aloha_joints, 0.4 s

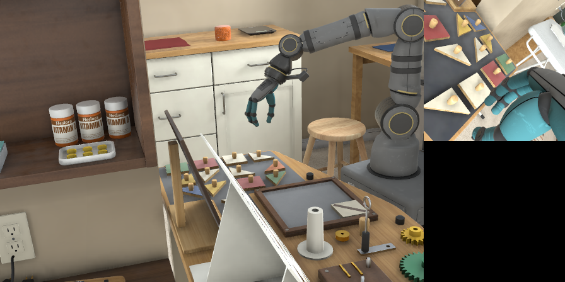R joints 31 -11 -2 117 26 45 -45, 408 -150 98, -1 0 -100, 100 -3 -1, 28, tips 13 20 105, 20 61 106, 5 59 105. Torso joints 355. Base. Camera 1101 1042 568, -38 -85 -35, -90 43 -7
[0.547, -0.193, -0.031, 2.044, 0.448, 0.779, -0.787, 0.34, 0.013, 0.020, 0.105, 0.020, 0.061, 0.106, 0.005, 0.059, 0.105, 0.355, 0.000, 0.000, 0.000]

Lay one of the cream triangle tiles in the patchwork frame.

[0.489, -0.106, 0.051, 2.120, 0.462, 0.566, -0.712, 0.20, 0.013, 0.022, 0.105, 0.020, 0.055, 0.105, 0.005, 0.057, 0.105, 0.355, 0.000, 0.000, 0.000]
